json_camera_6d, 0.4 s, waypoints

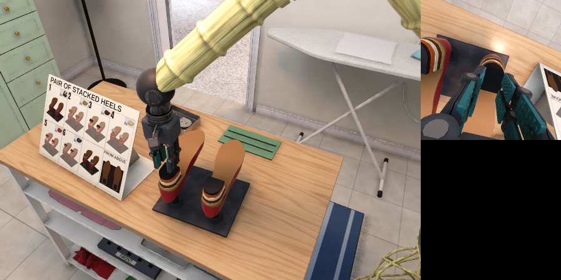R -118 54 865, 1 74 67, -92 -26 30, 28. Base. Camera 1693, -1 -74 -67
{"arm": {"position": [-0.118, 0.054, 0.865], "rotation": [-0.398, 0.615, -0.680, -0.917, -0.258, 0.303], "gripper": 0.028}, "base": [0.000, 0.000, 0.000]}

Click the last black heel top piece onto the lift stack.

{"arm": {"position": [-0.116, 0.034, 0.845], "rotation": [-0.396, 0.615, -0.682, -0.918, -0.255, 0.303], "gripper": 0.070}, "base": [0.000, 0.000, 0.000]}
